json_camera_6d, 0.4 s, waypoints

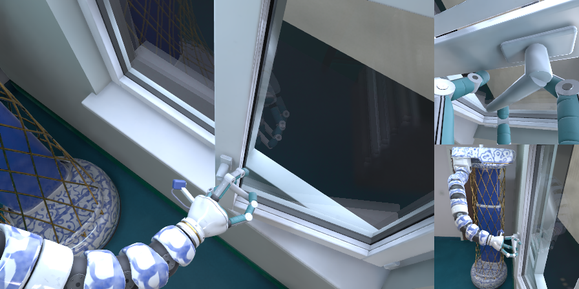R 56 89 831, 67 -53 51, 63 5 -78, 52, tips 0 -35 146, 30 18 146, -30 11 145. Camera 2102, 0 -42 -91
{"arm": {"position": [0.056, 0.089, 0.831], "rotation": [-0.388, -0.846, -0.364, 0.629, 0.046, -0.776], "gripper": 0.052, "thumb": [0.000, -0.035, 0.146], "index": [0.030, 0.018, 0.146], "middle": [-0.030, 0.011, 0.145]}}

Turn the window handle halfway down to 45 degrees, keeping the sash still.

{"arm": {"position": [0.051, 0.109, 0.816], "rotation": [-0.391, -0.847, -0.361, 0.623, 0.045, -0.781], "gripper": 0.070, "thumb": [0.000, -0.042, 0.146], "index": [0.036, 0.021, 0.147], "middle": [-0.039, 0.019, 0.146]}}
